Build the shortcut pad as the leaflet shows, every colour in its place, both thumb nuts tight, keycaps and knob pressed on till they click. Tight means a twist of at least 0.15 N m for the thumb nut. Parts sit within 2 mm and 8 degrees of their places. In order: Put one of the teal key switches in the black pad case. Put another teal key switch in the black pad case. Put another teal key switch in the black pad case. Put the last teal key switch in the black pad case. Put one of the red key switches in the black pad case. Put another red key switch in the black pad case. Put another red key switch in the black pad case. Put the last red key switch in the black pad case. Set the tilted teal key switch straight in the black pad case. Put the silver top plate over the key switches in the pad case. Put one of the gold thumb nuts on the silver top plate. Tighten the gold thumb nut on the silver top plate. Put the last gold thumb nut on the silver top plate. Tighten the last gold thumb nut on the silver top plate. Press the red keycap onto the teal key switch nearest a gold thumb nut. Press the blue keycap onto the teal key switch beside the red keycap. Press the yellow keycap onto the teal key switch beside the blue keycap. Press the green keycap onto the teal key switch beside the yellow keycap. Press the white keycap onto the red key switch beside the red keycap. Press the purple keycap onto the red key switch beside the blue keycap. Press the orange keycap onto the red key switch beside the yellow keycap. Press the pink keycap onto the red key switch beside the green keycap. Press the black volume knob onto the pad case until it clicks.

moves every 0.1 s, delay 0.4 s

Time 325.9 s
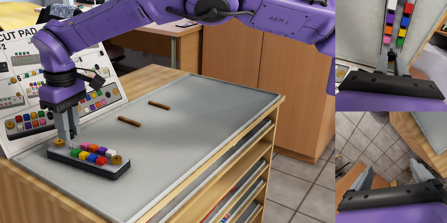C527 R589570571500600500405500468094e671530574 L445603425500600500452500412020e520520401

L500515500
L500512500
L500511500
L500510500
L500510500
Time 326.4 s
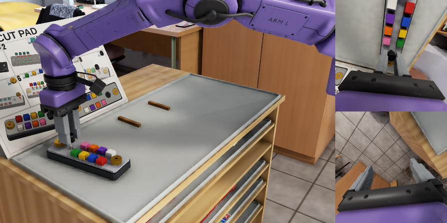C527 R589570571500600500405500468094e671530574 L445606425500600500452500412020e520522401

L500508500
hold
hold
hold
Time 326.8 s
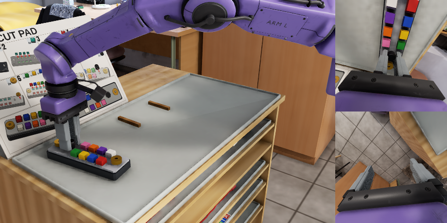C527 R589570571500600500405500468094e671530574 L445610425500600500452500412020e519524402

L500502500
L500499500
hold
hold
hold
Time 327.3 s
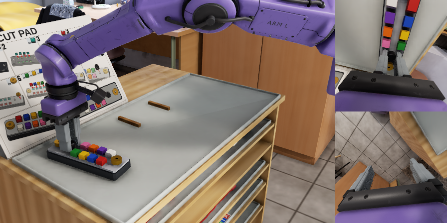C527 R589570571500600500405500468094e671530574 L445611425499600500452500412020e519524402

L500499500500500500515
L500499500500500500507
L501499500
hold
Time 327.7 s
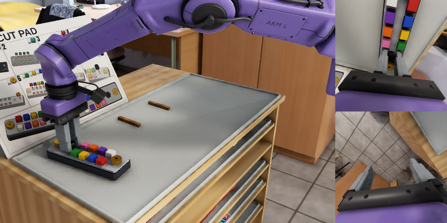C527 R589570571500600500405500468094e671530574 L445611425500600500452500412020e519524402

hold
hold
L500490500e501498495
L501478500
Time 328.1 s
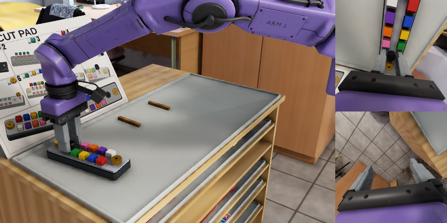C527 R589570571500600500405500468094e671530574 L445610426500600500452500412027e519524402

L504461499
L510449497500500500540
L522443494500500500540
L533443491499500500540
L543449489499500499513
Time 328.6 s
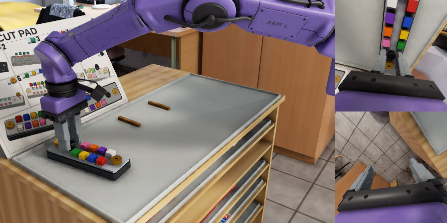C527 R589570571500600500405500468094e671530574 L445608425500600500452500412027e520523401

L548458488
L544469489e531475464
L535479491500500499500
L522488495
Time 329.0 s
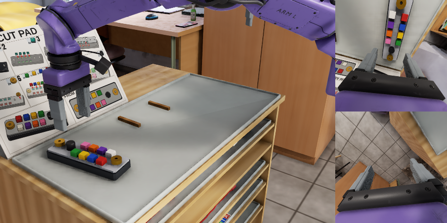C527 R589570571500600500405500468094e671530573 L450591424499600500452500412067e525511393

hold
hold
hold
hold
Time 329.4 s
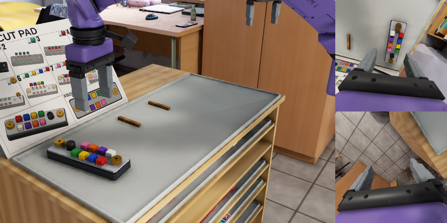C527 R589570571500600500405500468094e671530573 L464579420499600500452500412070e535501381

hold
hold
hold
hold
